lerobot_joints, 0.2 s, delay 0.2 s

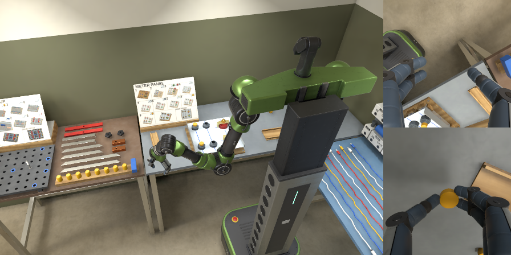R joints 33 -1 114 -22 -79 -148, 411 -484 79, 0 -1 -100, -38 93 -1, 21, tips 0 -18 144, 12 19 146, -12 20 146. L joints 86 8 126 24 -100 153, 152 635 201, 0 0 -100, 67 74 0, 64, tips 0 41 145, 12 -40 146, -12 -40 146. Torso joints 658. Base. Camera -859 701 1423, 71 -18 -68, -25 -97 -2
{"right_j1.pos": 33.0, "right_j2.pos": -1.2, "right_j3.pos": 113.8, "right_j4.pos": -22.0, "right_j5.pos": -78.5, "right_j6.pos": -147.5, "right_grip.pos": 17, "right_thumb_x.pos": 0.0, "right_thumb_y.pos": -18.4, "right_thumb_z.pos": 144.1, "right_index_x.pos": 11.5, "right_index_y.pos": 19.2, "right_index_z.pos": 145.5, "right_middle_x.pos": -11.5, "right_middle_y.pos": 20.4, "right_middle_z.pos": 146.2, "left_j1.pos": 86.2, "left_j2.pos": 8.0, "left_j3.pos": 126.0, "left_j4.pos": 23.8, "left_j5.pos": -99.8, "left_j6.pos": 152.9, "left_grip.pos": 51, "left_thumb_x.pos": 0.0, "left_thumb_y.pos": 41.0, "left_thumb_z.pos": 145.2, "left_index_x.pos": 11.5, "left_index_y.pos": -39.9, "left_index_z.pos": 146.5, "left_middle_x.pos": -11.5, "left_middle_y.pos": -39.9, "left_middle_z.pos": 146.4, "t1.pos": 658.1, "forward.pos": 0.0, "left.pos": 0.0, "turn_left.pos": 0.0}

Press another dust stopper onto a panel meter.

{"right_j1.pos": 17.5, "right_j2.pos": 6.9, "right_j3.pos": 108.5, "right_j4.pos": -21.8, "right_j5.pos": -81.5, "right_j6.pos": -148.5, "right_grip.pos": 4, "right_thumb_x.pos": 0.0, "right_thumb_y.pos": -4.4, "right_thumb_z.pos": 139.1, "right_index_x.pos": 11.5, "right_index_y.pos": 8.2, "right_index_z.pos": 142.5, "right_middle_x.pos": -11.5, "right_middle_y.pos": 6.5, "right_middle_z.pos": 141.2, "left_j1.pos": 86.2, "left_j2.pos": 8.0, "left_j3.pos": 126.0, "left_j4.pos": 23.8, "left_j5.pos": -99.8, "left_j6.pos": 152.9, "left_grip.pos": 51, "left_thumb_x.pos": 0.0, "left_thumb_y.pos": 41.2, "left_thumb_z.pos": 145.2, "left_index_x.pos": 11.5, "left_index_y.pos": -39.7, "left_index_z.pos": 146.5, "left_middle_x.pos": -11.5, "left_middle_y.pos": -39.7, "left_middle_z.pos": 146.4, "t1.pos": 658.1, "forward.pos": -0.2, "left.pos": 0.0, "turn_left.pos": 0.0}
